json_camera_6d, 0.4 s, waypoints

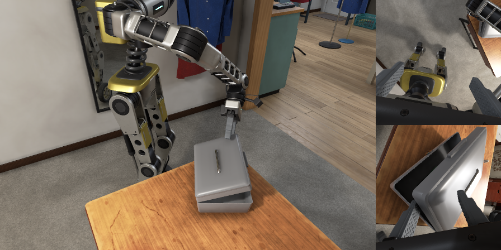R 146 44 958, -18 97 -17, -27 -21 -94, 62. L 32 -497 945, 0 82 57, -27 55 -79, 110. Camera 1465, 0 -82 -57
{"right": {"position": [0.146, 0.044, 0.958], "rotation": [0.946, 0.125, -0.298, -0.267, -0.213, -0.940], "gripper": 0.062}, "left": {"position": [0.032, -0.497, 0.945], "rotation": [0.963, 0.152, -0.222, -0.269, 0.549, -0.791], "gripper": 0.110}}

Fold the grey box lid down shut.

{"right": {"position": [0.161, 0.063, 0.977], "rotation": [0.983, 0.173, -0.064, -0.034, -0.170, -0.985], "gripper": 0.069}, "left": {"position": [0.032, -0.497, 0.946], "rotation": [0.963, 0.152, -0.222, -0.269, 0.550, -0.791], "gripper": 0.110}}
